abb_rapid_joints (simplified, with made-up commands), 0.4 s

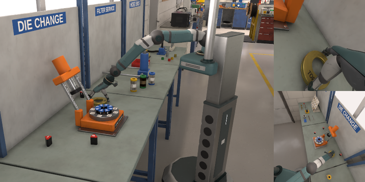R joints -51 82 54 7 -4, 502 577 12, 3 -3 -100, 58 81 -1, 96, tips 15 -16 121, 21 117 117, 4 114 121. Torso joints 818. Base. Camera -885 1672 754, 64 -68 -35, -72 -69 3
MoveAbsJ [-51.5,82.2,53.8,7.3,-3.8], v10, fine, tool0;
g_MoveTo 96.0;
Set_thumb [15.0,-16.2,121.4];
Set_index [21.1,117.5,117.5];
Set_middle [4.0,114.3,120.9];
Set_torso [817.8];
Set_base [0.0,0.0,0.0];

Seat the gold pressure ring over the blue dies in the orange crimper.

MoveAbsJ [-51.5,81.9,54.1,7.3,-3.8], v10, fine, tool0;
g_MoveTo 94.7;
Set_thumb [15.6,17.3,126.4];
Set_index [21.0,97.5,123.8];
Set_middle [4.0,101.9,122.9];
